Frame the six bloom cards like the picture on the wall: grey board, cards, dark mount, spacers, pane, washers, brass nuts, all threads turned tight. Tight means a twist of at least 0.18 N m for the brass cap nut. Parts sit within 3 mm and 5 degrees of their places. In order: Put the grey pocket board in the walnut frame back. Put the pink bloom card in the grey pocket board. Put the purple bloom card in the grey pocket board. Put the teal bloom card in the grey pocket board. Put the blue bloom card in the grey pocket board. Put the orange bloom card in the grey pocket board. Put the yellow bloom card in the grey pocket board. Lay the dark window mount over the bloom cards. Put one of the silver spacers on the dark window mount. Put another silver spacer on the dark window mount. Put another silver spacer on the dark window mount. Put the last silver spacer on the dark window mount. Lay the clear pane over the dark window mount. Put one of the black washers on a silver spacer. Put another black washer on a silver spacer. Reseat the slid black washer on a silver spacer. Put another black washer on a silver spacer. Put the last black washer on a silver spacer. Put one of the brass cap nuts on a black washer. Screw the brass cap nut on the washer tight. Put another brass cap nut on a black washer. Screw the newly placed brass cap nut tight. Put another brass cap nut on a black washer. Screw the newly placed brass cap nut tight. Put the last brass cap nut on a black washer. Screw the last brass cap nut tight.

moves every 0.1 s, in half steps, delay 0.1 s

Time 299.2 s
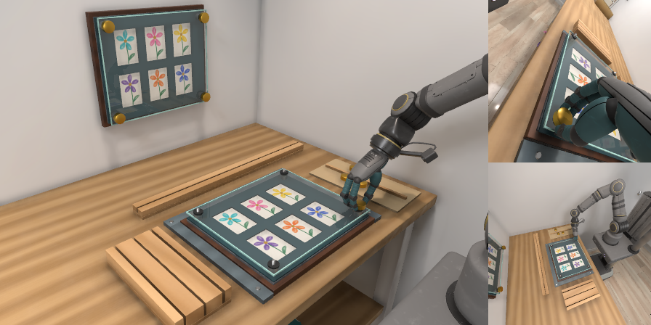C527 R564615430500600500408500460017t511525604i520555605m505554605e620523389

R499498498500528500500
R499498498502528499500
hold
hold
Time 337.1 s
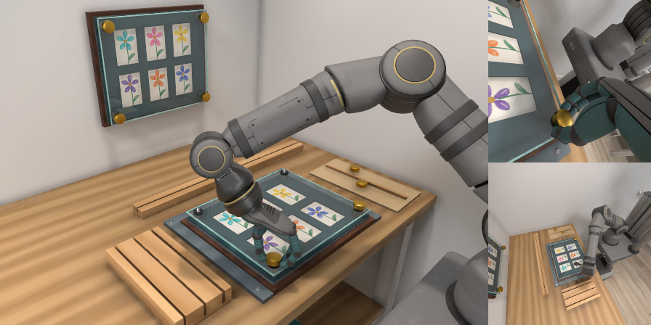C527 R516614384500600499597500475023t513521605i520557605m506556605e562538396

R501500502500618500500t501507499i500499500m500498499
R502498503500634500500t501513497i500497499m500497498
R501498502500640500500t501515496i499495498m500495498
R501498502499642498500e576450498
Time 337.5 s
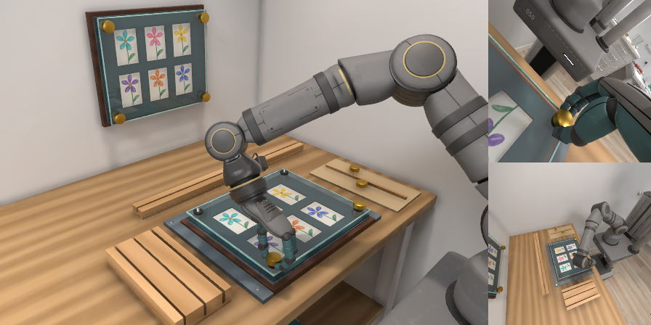C527 R516614384499600500564501423021t512522604i520556605m506555605e567536399

R501498502497644499500t503514497i499495499m499493498
R501496502497644499500
R501498502498644501500
R504498502500642500500m500495498
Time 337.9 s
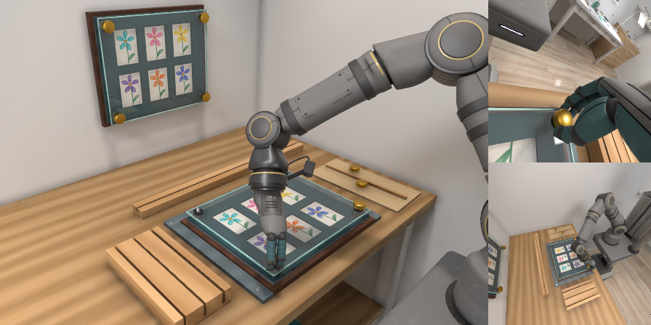C527 R515614384500600500490500400019t511523604i520555605m505553605e579528398

R503498501500642500500
R503498501499642498500
R503498501497644499500
R504498500499636498500
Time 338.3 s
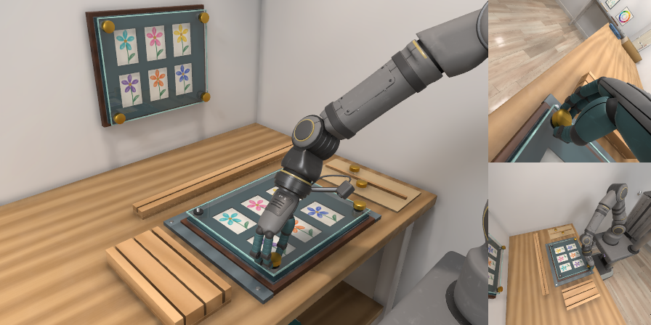C527 R515614385499600499416499445019t511522605i519554605m505553604e591516383

R506500501499600498500t505515496m500497499
R506502501502556499500
Rt505513496i500497499
R503500501
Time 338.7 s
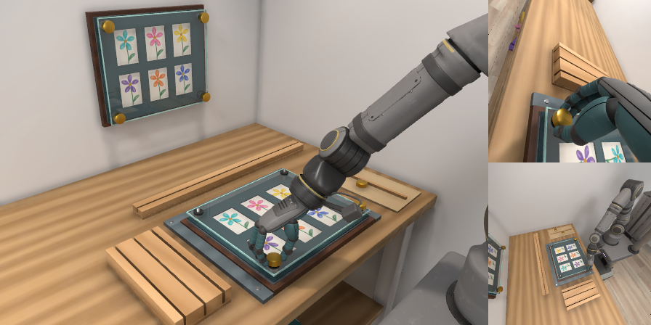C527 R516614385499600500401499485018t512524604i520556605m505553605e593512371

Ri499494498m500496498
Rm500495498
hold
R501498497500476500500t502506498i500497499m500498499
R499496498500436500500t500501500i501500500m500500501
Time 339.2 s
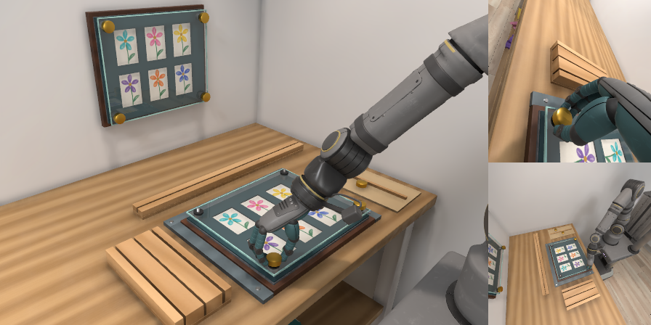C527 R516614385499600500401499486018t512524604i520556605m505554604e593512371

R499498498500396500500t500499500i500501500m500501500
R502500499499372498500t500499500i500502500m500502500
R504502502501364497500t500500499i500503500m500503499
R505504504502360499500m500503500
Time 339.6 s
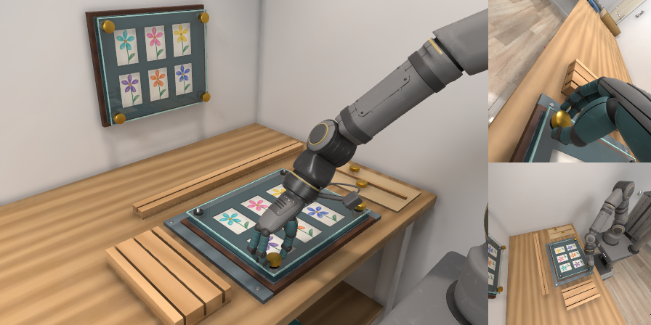C527 R515613384499600499423498437025t513519605i520557605m505555605e590518387

R505504504502360499500i500500501
R504504502502360499500i500499500
R502502503502360499500t499502500
R502502503502360499500
